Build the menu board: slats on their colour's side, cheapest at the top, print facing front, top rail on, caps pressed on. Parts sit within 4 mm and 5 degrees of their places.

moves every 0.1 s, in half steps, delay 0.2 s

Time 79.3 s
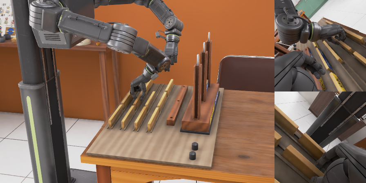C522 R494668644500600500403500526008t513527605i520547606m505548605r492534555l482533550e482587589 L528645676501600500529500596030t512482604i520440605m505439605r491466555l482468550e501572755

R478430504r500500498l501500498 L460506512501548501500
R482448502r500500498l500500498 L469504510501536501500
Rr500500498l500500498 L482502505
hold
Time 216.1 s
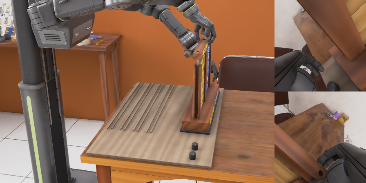C522 R562601622499600498596500471025t512519604i520556605m505557605r492536547l482535542e479547582 L576662683499600500404499528047t512490605i520432605m505431605r492466556l482467550e509581739

R497512497
R496512499
R496512499
R496512499
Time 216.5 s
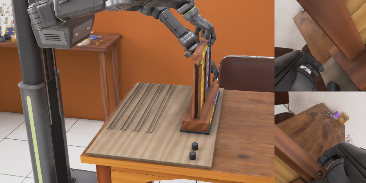C522 R562603622499600498596500471025t513519605i520556605m505556605r492536547l482535542e479548582 L576662683499600500404499528047t512490605i520432605m505431605r492466556l482467550e509581739

R496512499
R497512500
R497512500
R497512500
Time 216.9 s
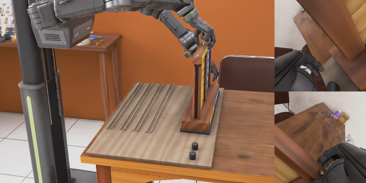C522 R562606622499600498596500471025t513519605i520556605m505556605r492536547l482535542e480549582 L576662683499600500404499528047t512490605i520432605m505431605r492466556l482467550e509581739

R497508497
hold
hold
hold
